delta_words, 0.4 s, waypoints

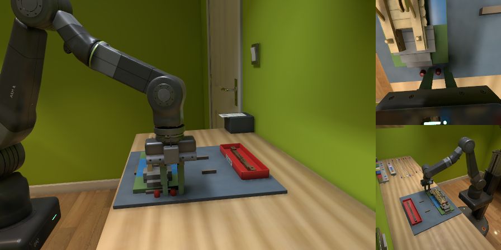R -46 275 586, 0 100 0, 99 0 11, 25. Base. Camera 1148, -1 21 98, 100 4 0

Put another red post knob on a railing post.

R right 0 tipaway 0 close 25 B500500500
